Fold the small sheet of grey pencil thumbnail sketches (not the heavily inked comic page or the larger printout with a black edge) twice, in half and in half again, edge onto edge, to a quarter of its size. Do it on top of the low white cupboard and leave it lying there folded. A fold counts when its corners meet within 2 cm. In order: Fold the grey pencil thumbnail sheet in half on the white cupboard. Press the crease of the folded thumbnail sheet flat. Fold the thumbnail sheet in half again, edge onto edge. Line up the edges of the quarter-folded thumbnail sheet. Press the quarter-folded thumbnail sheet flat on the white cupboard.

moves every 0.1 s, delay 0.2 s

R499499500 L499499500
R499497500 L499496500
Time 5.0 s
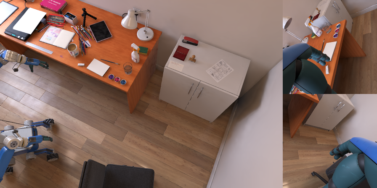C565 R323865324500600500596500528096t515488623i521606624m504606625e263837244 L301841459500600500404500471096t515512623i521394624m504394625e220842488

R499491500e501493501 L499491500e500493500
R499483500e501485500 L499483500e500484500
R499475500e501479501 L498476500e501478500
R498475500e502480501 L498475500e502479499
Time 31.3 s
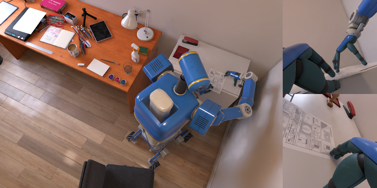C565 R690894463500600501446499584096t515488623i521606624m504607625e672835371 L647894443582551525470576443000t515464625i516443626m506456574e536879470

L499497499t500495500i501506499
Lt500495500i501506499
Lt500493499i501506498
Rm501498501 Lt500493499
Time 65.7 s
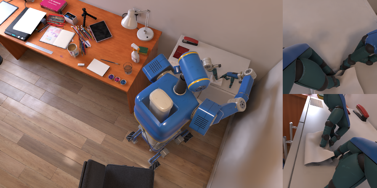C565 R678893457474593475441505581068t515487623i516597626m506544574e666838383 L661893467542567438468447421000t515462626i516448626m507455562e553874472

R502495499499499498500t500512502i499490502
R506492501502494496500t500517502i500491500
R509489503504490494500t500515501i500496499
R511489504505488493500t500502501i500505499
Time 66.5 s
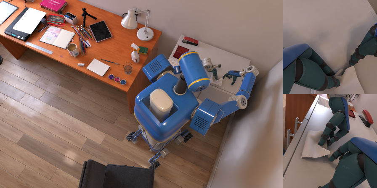C565 R684888459488597479428506569042t516507626i515585626m506544573e666832387 L661893467542567438468447421000t515462626i516448626m507455562e553874472

R501497500
hold
hold
R498498498501499500500
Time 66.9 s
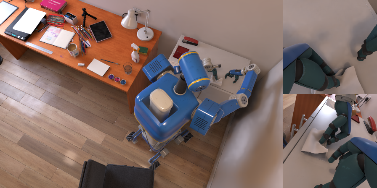C565 R687886460494598482423507563043t516508625i515586625m506543574e667831388 L661893467542567438468447421000t515462626i516448626m507455562e553874472

R493498490505497498500e508508475
R487497481509495495500
R479497474512494494500
R473496475514493494500
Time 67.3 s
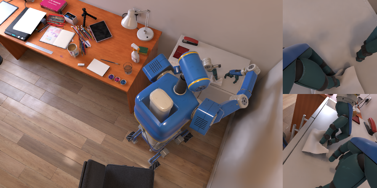C565 R685886458497599486421506561044t515506624i515587625m506544575e670834378 L661893467542567438468447421000t515462626i517448626m507455562e553874472

R468498481515492493500
R465498489515491493500
R463500497515491493500
R464500505516491493500
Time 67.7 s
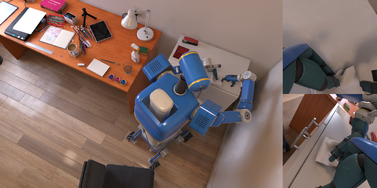C565 R675885449507600506416502554044t515506624i515587625m506544575e671843357 L661893467542567438468447421000t515462626i516448626m507455562e553874472

R467502511515492493500
R469502516515492493500
R475504514512493495500
R487507508507496497500
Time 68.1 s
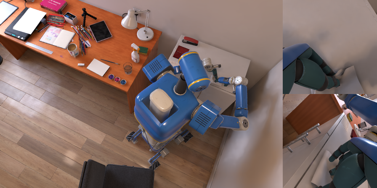C565 R661886452514595529410500544044t515506624i515587625m506544575e667849351 L661893467542567438468447421000t515462626i516448626m507455562e553874472

R497509503
R500510501 L500500500
R500509501 L500499501t501486495i502511496m500500501
R500508501 L500497502t500496497i500501499m500501505
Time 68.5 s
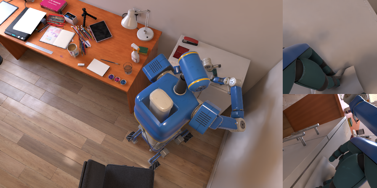C565 R657889455516591538408500539044t515506624i515587625m506544575e665852351 L661893467542567438468447421000t515462626i516448626m507455562e553874472

R501507502 L501496503t500506498i500493499m500501506
R500508501t500499500 L501495503t499509499i498485501m500502508
R499507500 L500495504t500510500i498480500m500501508
R499504500t500499500i500501501 L500495505t500506501i499490500m500500502
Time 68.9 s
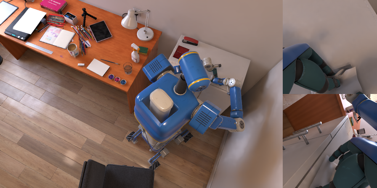C565 R657893456516591538408500539045t515506624i515588625m506544575e664854351 L662892468542567438469447421000t515465624i517446626m507456568e554874473

L500495510t500502500m500500502
L501494515m500499501
R500503500 L500488518i500501500
Rt502499500i500502500 L497481518
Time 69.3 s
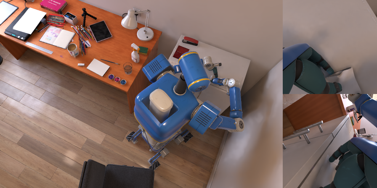C565 R657893456516591538408500539045t514506624i515587626m506544575e664854351 L662890471542567439469447421013t515472625i515433626m507457573e554872475

L493477518
L489477518
Ri501503499 L488477517
Rt503499500 L487477516
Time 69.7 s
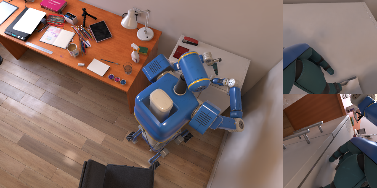C565 R657893456516591538408500539045t514506624i515587626m506544575e664854351 L659882479542567439469447421012t515472624i515434626m507456574e554870479

L490482513
Rt503498500 L494491507
hold
hold
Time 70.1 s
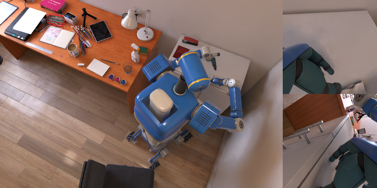C565 R657893456516591538408500539045t514506624i515588625m506544575e664854351 L655875484542567439469447421012t515472624i515434626m507456574e553868483

hold
R499499500 L493495503t500512500i500488500
R499494500 L486490507t500524500i500476500
R499485500t503498501 L481487510t500533500i500468500
R500475499i500501501 L481486510t500527499i500475499
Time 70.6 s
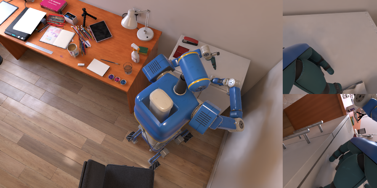C565 R657893456516591538408500539046t515506624i515589625m506544575e664854351 L654874485542567439469447421022t515478625i515427626m507456574e551868483

R502467496t500500501e511485498 L481486509t500517498i500484497e489496510
R505465492499501501500t499494499i500506500 L482487509t500508498
R513470489498505505500t498484498i500515498 L488491505i500497499
R521477488496509509500
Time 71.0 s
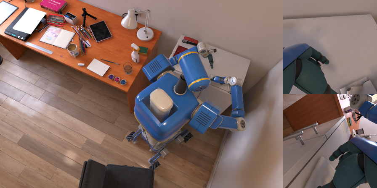C565 R658883455516591538408500539049t517504625i515591626m506544575e668848351 L646869489542567439469447421069t515510624i515396624m507456574e546867487

R528484487495512512500
R530488487494513512500 L500499500
R530491487494513512500
R530492488495513512500
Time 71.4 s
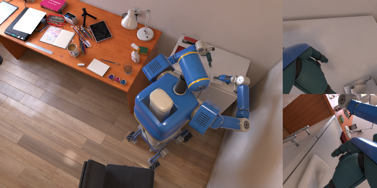C565 R667875451508595530415491551071t515488623i515605624m506544575e670845348 L644868490542567438469447421072t515513623i515394624m507456574e546867487

R531494488495513512500
R531496487494513512500
R532497487494512512500
R529498488495512511500
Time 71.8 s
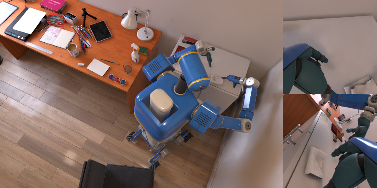C565 R681873445495598520430482569072t515488623i515605624m506544575e671842348 L644868490542567438469447421072t515513623i515394624m507456574e546867487

R518499493497508507500
R506499497
hold
hold
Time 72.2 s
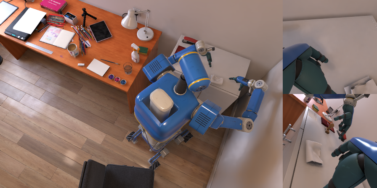C565 R689873442486598517440479577072t515488623i515605624m506544575e672841348 L644868490542567438469447421072t515513623i515394624m507456574e546867487

hold
hold
L498498499
hold
hold
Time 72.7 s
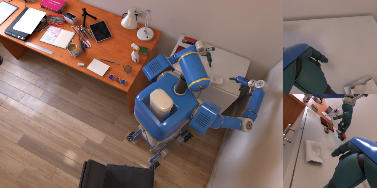C565 R689873442487598517440479577072t515488623i515605624m506544575e672841348 L644868490542567438469447421072t515513623i515394624m507456574e545867487

hold
hold
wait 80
R494499502500498498500t500515502i500490502 L503499499503507498500
R489499504500495497500 L508500498505514497500
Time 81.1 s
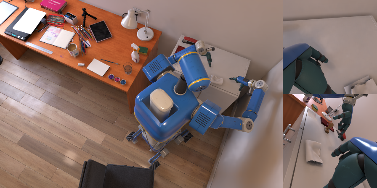C565 R689873442487598517440479577072t515488623i515605624m506544575e672841348 L644868490542567438469447421072t515513623i515394624m507456574e545867487

R485499506500494497500t500512500i500491501 L509501497507517496500
R485499506500494497500t500502499i500495500 L507502495507517496500
R485499506500494497500t500501500i500496500 L505503493507517496500
R486499506500493497500t500504500i500496500m500500499 L504503492507517496500
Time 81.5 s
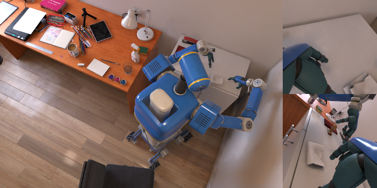C565 R684873444490598516434481572051t515503624i515594626m506544575e672841349 L647869489531571437450456426072t515513623i515394624m507456574e547865489

R486500506500494497500t500508501i500493501m500500497 L503503491507517496500
R486501506500494497500t500502500i500498500m500500499 L502503491507517497500
R486501506500494497500t500497500i500501500m500500501 L501503491506517497500
R487501506501494497500 L501504491506517496500
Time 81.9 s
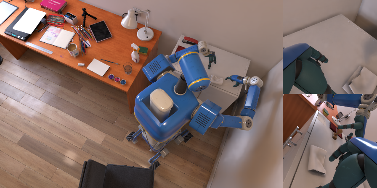C565 R679873446492599515427484566043t515508625i515588626m506544573e672841352 L648871485519576438431465436072t515513623i515394624m507456574e547863491

R487502507501494497500 L500504491507517496500
R487502507500494497500 L500504491507517496500
R487502507500494497500 L500504491507517496500
R487503507500494497500 L499505492507517496500
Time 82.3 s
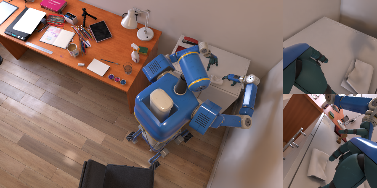C565 R674875449495599515421487560049t516503625i515590626m506544574e671842355 L649873482508581442416474452072t515513623i515394624m507456574e548862492

R487503507500494497500 L499505492507517496500
R488503507500494497500 L499505492507517496500
R489505507500494497500 L499506492506517497500
R489505508500494497500 L499506492506517497500
